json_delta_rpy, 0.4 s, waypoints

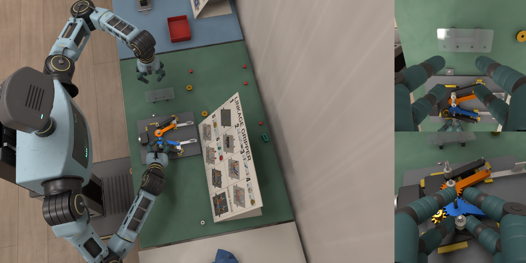R 358 22 65, 18 85 -49, 98 -21 0, 6, tips 19 -11 131, 19 11 131, -19 11 131, -19 -11 131. L 375 273 182, 0 0 -100, 100 0 0, 31, tips 19 23 132, 19 -24 131, -19 -24 131, -19 24 131. Base. Camera 444 -463 1371, 5 36 -93, 98 -18 -2

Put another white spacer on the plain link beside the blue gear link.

{"right": {"position": {"x": -0.4, "y": 0.0, "z": -9.5}, "rotation": {"roll": -0.2, "pitch": -0.4, "yaw": 0.0}, "thumb": {"thumb_x": 0.0, "thumb_y": 0.0, "thumb_z": -0.3}, "index": {"index_x": 0.0, "index_y": -0.6, "index_z": 0.0}, "middle": {"middle_x": 0.0, "middle_y": -27.9, "middle_z": -16.0}, "ring": {"ring_x": 0.0, "ring_y": 27.0, "ring_z": -16.0}}, "left": {"position": {"x": 0.2, "y": -0.2, "z": 0.0}, "rotation": {"roll": 0.1, "pitch": 0.1, "yaw": 0.0}, "thumb": {"thumb_x": 0.0, "thumb_y": 0.2, "thumb_z": 0.0}, "index": {"index_x": 0.0, "index_y": -0.3, "index_z": 0.1}, "middle": {"middle_x": 0.0, "middle_y": -0.3, "middle_z": 0.1}, "ring": {"ring_x": 0.0, "ring_y": -0.1, "ring_z": 0.2}}, "base": {"forward": 0.2, "left": 0.0, "turn_left": 0.0}}
